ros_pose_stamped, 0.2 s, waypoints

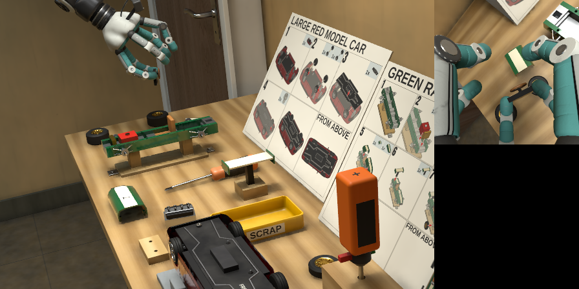R 579 196 188, 66 -28 -70, -68 16 -71, 66, tips 0 -41 146, 39 -13 146, 24 33 146, -24 33 146, -39 -12 146. Base. Camera 217 -1395 628, 26 89 -38, 94 -33 -11
pose: {position: {x: 0.5792, y: 0.1962, z: 0.1883}, orientation: {x: -0.555, y: 0.735, z: -0.337, w: 0.195}}
gripper: {position: 0.0658}
thumb: {thumb_x: 0.0000, thumb_y: -0.0408, thumb_z: 0.1464}
index: {index_x: 0.0385, index_y: -0.0126, index_z: 0.1464}
middle: {middle_x: 0.0244, middle_y: 0.0332, middle_z: 0.1465}
ring: {ring_x: -0.0241, ring_y: 0.0328, ring_z: 0.1463}
little: {little_x: -0.0390, little_y: -0.0123, little_z: 0.1462}
base: {forward: 0.0000, left: 0.0000, turn_left: 0.000}

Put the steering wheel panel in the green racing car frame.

pose: {position: {x: 0.5800, y: 0.1948, z: 0.1881}, orientation: {x: -0.555, y: 0.736, z: -0.336, w: 0.195}}
gripper: {position: 0.0513}
thumb: {thumb_x: 0.0000, thumb_y: -0.0403, thumb_z: 0.1469}
index: {index_x: 0.0384, index_y: -0.0126, index_z: 0.1465}
middle: {middle_x: 0.0184, middle_y: 0.0322, middle_z: 0.1455}
ring: {ring_x: -0.0183, ring_y: 0.0321, ring_z: 0.1461}
little: {little_x: -0.0383, little_y: -0.0126, little_z: 0.1466}
base: {forward: 0.0003, left: -0.0043, turn_left: 0.000}
